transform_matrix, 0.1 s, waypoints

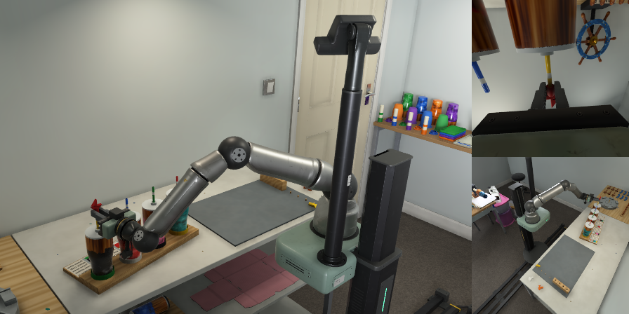R 489 636 261, 98 19 4, -19 98 0, 15. Base. Camera -760 1164 986, 69 -61 -38, -66 -76 2
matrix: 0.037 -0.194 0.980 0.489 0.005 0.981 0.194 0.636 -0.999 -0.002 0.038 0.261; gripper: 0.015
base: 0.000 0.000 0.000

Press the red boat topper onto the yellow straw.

matrix: 0.038 -0.194 0.980 0.489 0.006 0.981 0.194 0.635 -0.999 -0.002 0.038 0.259; gripper: 0.000
